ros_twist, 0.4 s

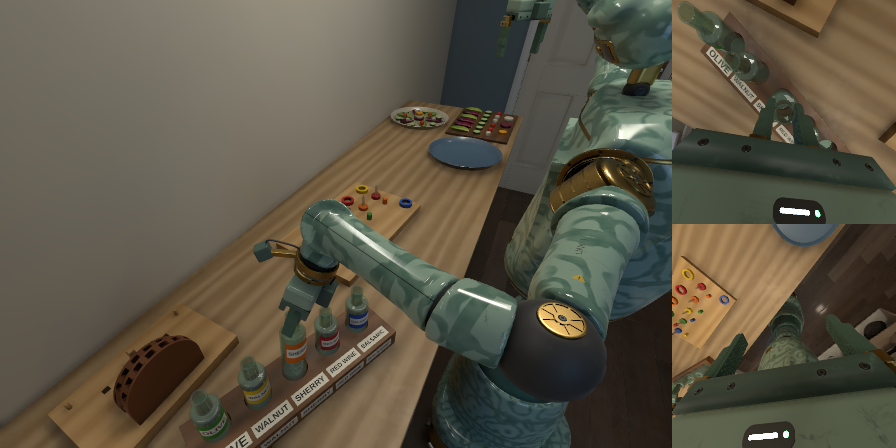R 310 -302 461, 0 0 -100, -56 -83 0, 110. L 409 571 159, 23 29 -93, 34 -92 -20, 25. Base. Camera 131 814 653, 47 -64 -61, -82 -58 -2

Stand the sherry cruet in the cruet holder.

right_twist: {linear: {x: 0.000, y: 0.000, z: 0.000}, angular: {x: 0.00, y: 0.00, z: 0.00}}
right_gripper: {position: 0.110}
left_twist: {linear: {x: -0.007, y: 0.022, z: -0.006}, angular: {x: -0.26, y: -0.09, z: 0.00}}
left_gripper: {position: 0.014}
cmd_vel: {linear: {x: 0.000, y: 0.000}, angular: {z: 0.000}}
